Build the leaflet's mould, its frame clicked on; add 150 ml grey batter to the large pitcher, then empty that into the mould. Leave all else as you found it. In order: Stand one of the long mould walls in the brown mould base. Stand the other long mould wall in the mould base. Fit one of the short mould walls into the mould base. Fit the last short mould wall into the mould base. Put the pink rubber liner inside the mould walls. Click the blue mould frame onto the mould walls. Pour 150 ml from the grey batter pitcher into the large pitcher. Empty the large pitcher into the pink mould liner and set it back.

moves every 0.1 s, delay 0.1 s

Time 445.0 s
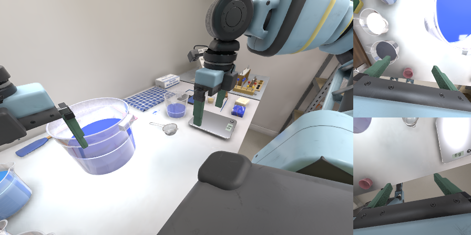C535 R523552324499600500565500576110e600505320 L443551282500600499566500575110e408508214 E451536

hold
R500497500 L500496500e498504502
R501489499e502489497 L501488499e496508506
R501480499501500501500e503479495 L501480499501500501500e497506507
R501474499e503472494 L500474499e501499507
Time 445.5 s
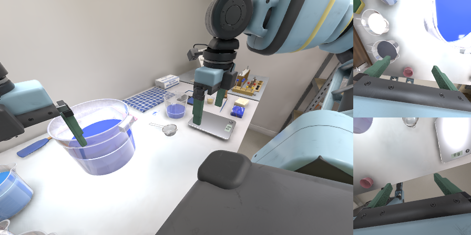C535 R522551325499600501565500576110e599504320 L442550283500600500566500575110e406514217 E451536

R501472500e502469494 L500471499e504494505
R500475500500500500500e501470494 L500475500500500500500e506493504
R500480500e501472495 L500480500e506493502
R500483500e500473496 L500484500e507494502
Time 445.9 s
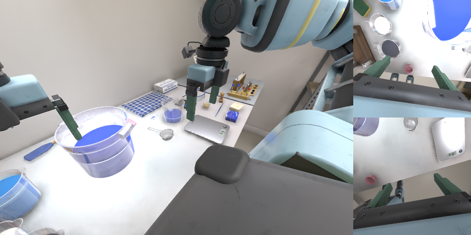C535 R518551329498600501565500576110e595503322 L437550287499600501566500575110e403522223 E451536

R499487501e499473497 L500488501499500500500e508497501
R498495501499500499500e497477499 L498498501499500499500e507505502
R498501501e496489502 L498504502499500499500e503510503
R499503501 L498505501
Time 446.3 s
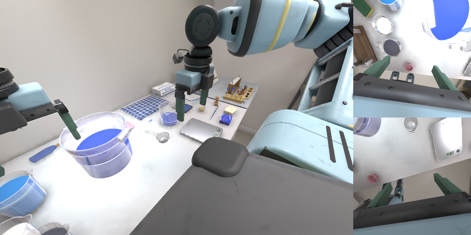C535 R512557334500600500565500576110e588502326 L431556292500600500566500575110e401532229 E451536

hold
hold
hold
B500501500
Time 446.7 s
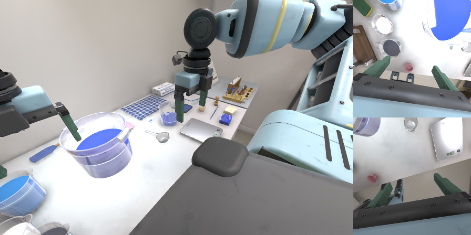C535 R512556334499600500565501576110e589502326 L431556292500600499566500575110e401532229 E451536

B499504502
B499508504
B498513505
B498517506
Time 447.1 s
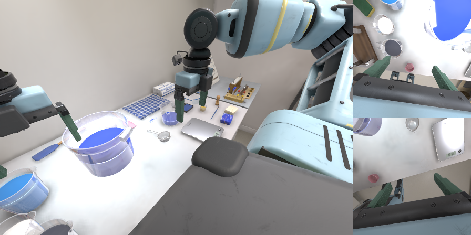C535 R512556334499600500565501576110e589502325 L431556292500600499566501575110e401532228 E451536

B497521508
B496524510
B496527512
B496530513
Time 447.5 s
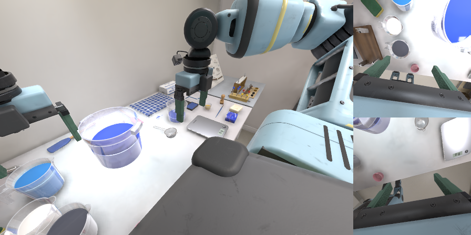C535 R512556334499600500565501576110e589502325 L431556292500600499566501575110e401532228 E451536

B495533513
B495535514
B494536515
B494537516
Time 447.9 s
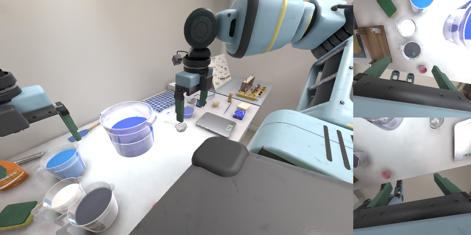C535 R512556334499600500565501576110e589502326 L431556292500600499566500575110e401532228 E451536

R500500500 B494537516
B495537515
B495537515
B495536515
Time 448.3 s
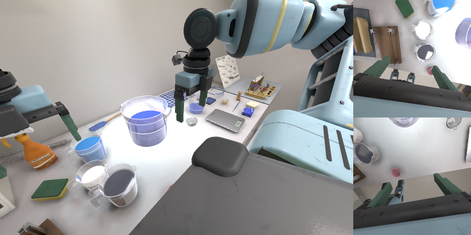C535 R512556334499600500565500576110e589502326 L431555292500600500566500575110e401532228 E451536

B494534514
B495532513
B496529512
B496527511
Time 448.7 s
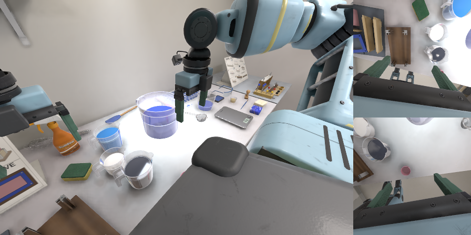C535 R512556334499600500565500576110e589502326 L431555292500600500566500575110e401532229 E451536

B496524510
B497520509
B498516507
B498512505
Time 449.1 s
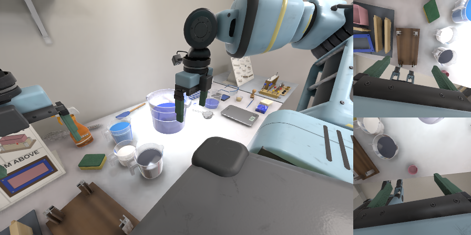C535 R512556334499600500565500576110e589502326 L431555292500600500566500575110e401532229 E451536

B499508503
hold
hold
hold
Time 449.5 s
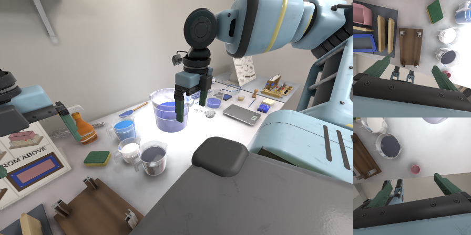C535 R512556334499600500565500576110e589502326 L431555292500600500566500575110e401532229 E451536

E504501
E522504
E551508
E585513
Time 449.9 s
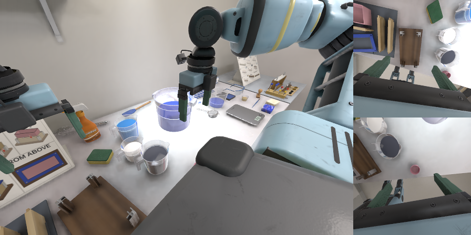C536 R521556333499600500571500570110e597502318 L437555298500600500572500570110e401531237 E456537

E615518
E636521
E647523
E646523
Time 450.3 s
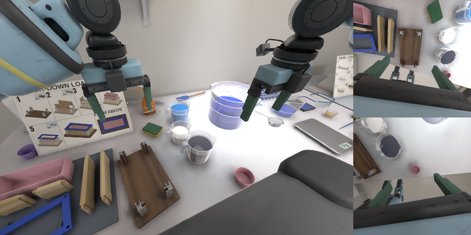C541 R572554308499600500597501524110e630500256 L482553321500600500597500523110e420530287 E487541

E633521
E609517
E576512
hold
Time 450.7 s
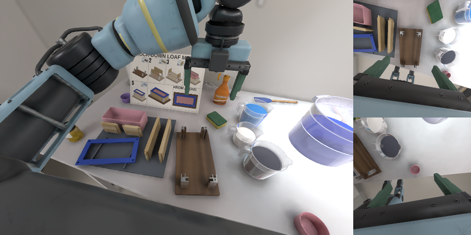C546 R602552263500600501596501473110e626498190 L530552319500600500596500472110e460528320 E516546

hold
hold
hold
hold
hold
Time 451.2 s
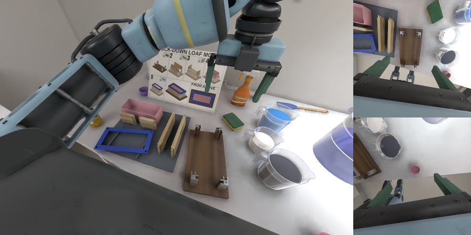C546 R604552257500600501594501467110e624498182 L536551317500600500594500466110e465528323 E520547

hold
L497505502500500500496e493498502
L492512504500500500484e485495504
L485522508e474494506
L479531511500499500485e466493506
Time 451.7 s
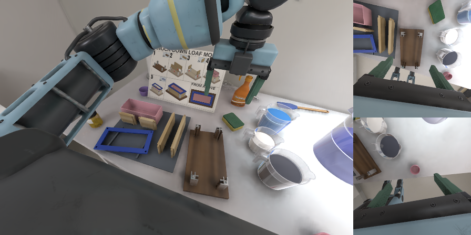C546 R604552257500600501594501467110e624498182 L532557319499600500594501466094e459526324 E520547

L475537513e463495506
L473539513500499499487e465506507
L473541513e468518507
L473540514500499500486
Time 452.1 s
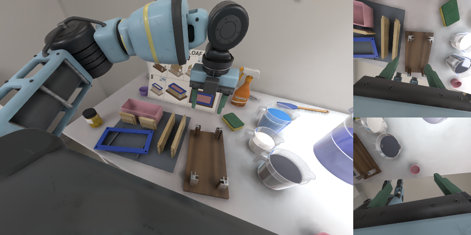C546 R604552257500600501594501467110e624498182 L521574324500600500595500467069e444528327 E520547

L473540514
L473541514500499500487
L474540514501499500500
L476539512501499500495
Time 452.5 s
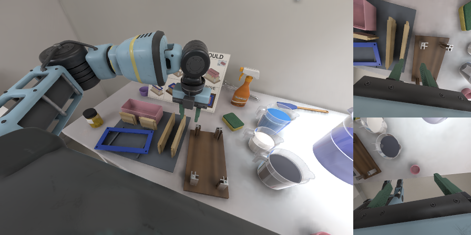C546 R604552257500600501594501467110e624498182 L509592331500600500595500469042e432539328 E520547

L482535509e483515499
L488531506
L495522503
L499513501
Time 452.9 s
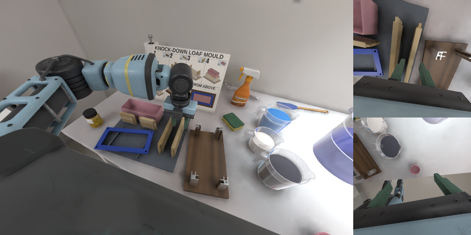C546 R604552257500600501594501467110e624498182 L503605333500600500595500469038e426545328 E520547

L500505500
hold
hold
L500503500500499500500
L500508499
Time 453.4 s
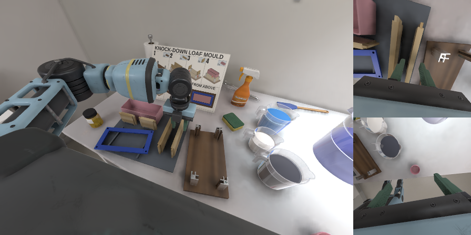C546 R604552257500600501594501467110e624498182 L503607333500600501595500469038e426546328 E520547

L500514499
L499517499500500501500
L499518499
L500515500
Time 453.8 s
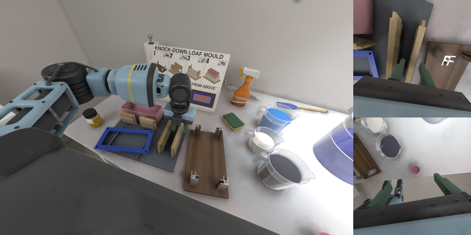C546 R604552257500600501594501467110e624498182 L503613333499600500595501470038e426550328 E520547

L500511500
L500507500
L500503500
hold
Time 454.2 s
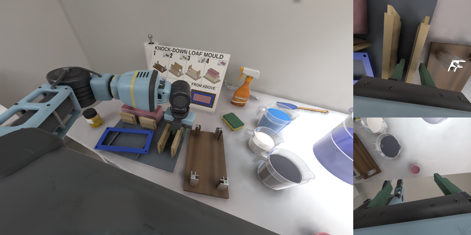C546 R604552257500600501594501467110e624498182 L503617333500600500595501470038e427551328 E520547

L500500500500500500462
hold
hold
hold
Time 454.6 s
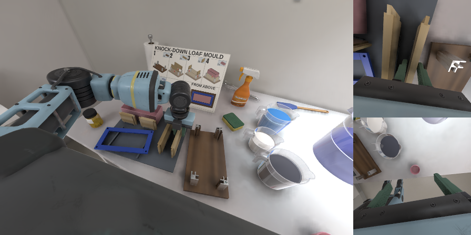C546 R604552257500600501594501467110e624498182 L503617333500600500595501470014e427551328 E520547

hold
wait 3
L500493500
L501485499
L505471497500499500500e503483501
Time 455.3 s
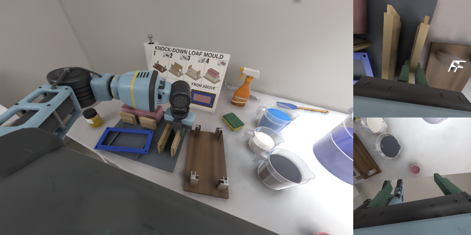C546 R604552257500600501594501467110e624498182 L503615332500600500595501470014e427550328 E520547

L510461493500498500500e508478502
L516456490500497500500e513478502
L519459486499497500500e518480502
L524464484500497500500e523481501
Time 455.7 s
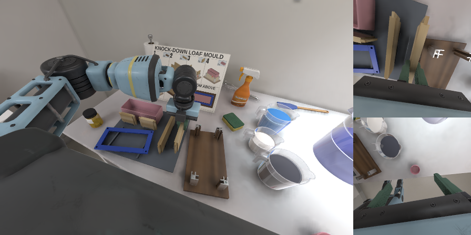C546 R604552257500600501594500467110e624498182 L508599329500600500596500473014e432541328 E520547

L529474481500497500500e529486500
L534483478500497500500e535490499
L538491475500497500500e539493497
L541497473500497499500e543496495
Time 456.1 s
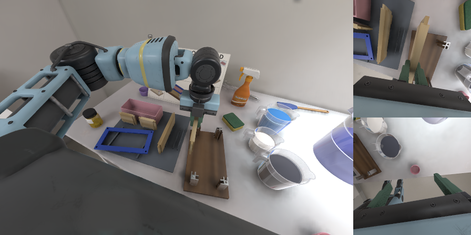C546 R604552257500600501594500467110e624498182 L521589320499600500597501478014e447536328 E520547

L542500472500497499500e543498492
L540508473499497500500e542504491
L536512477500497500500e537506490
L522515486e523508494
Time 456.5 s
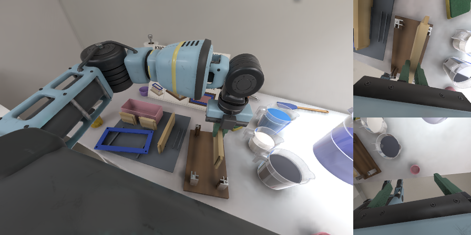C546 R604552257500600501594500467110e624498182 L539590309499600500598501482014e466537324 E520547

L509512494500499499500e508506497
L501508499
L500501500
hold
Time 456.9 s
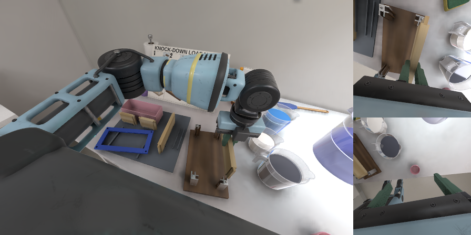C546 R604552257500600501594500467110e624498182 L543595306500600500599500484014e468539323 E520547

hold
L500500501
L499502501
L499505501500501501500
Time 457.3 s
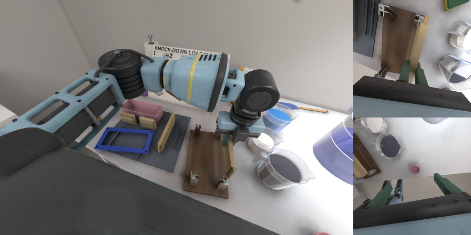C546 R604552257500600501594501467110e624498183 L543595306500600500599500484014e468539324 E520547

L500508501
L501509501
L500510501501500500500
L500515501
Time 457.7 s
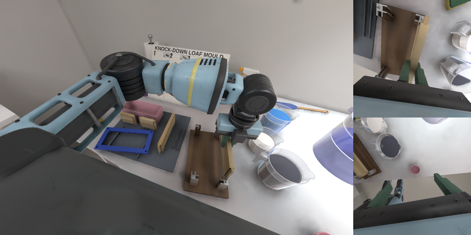C546 R604552257500600501594501467110e624498182 L543599307499600500599501483014e468541323 E520547

L500521500
L500525500
L500525500
L500522500
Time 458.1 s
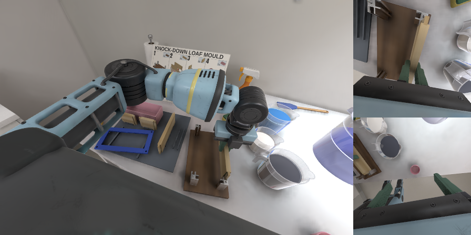C546 R604552257500600501594501467110e624498182 L543608307499600501599501483014e469547323 E520547

L500517500
L500511500e501503500
L500505500
L500502500
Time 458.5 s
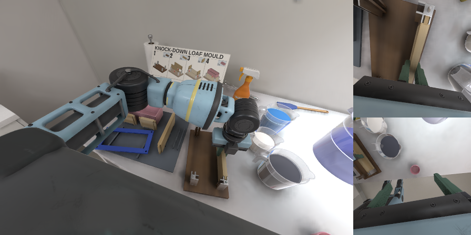C546 R604552257500600501594500467110e624498182 L543615307499600501599501483014e469549323 E520547

hold
hold
L500502500500500500514
hold
hold
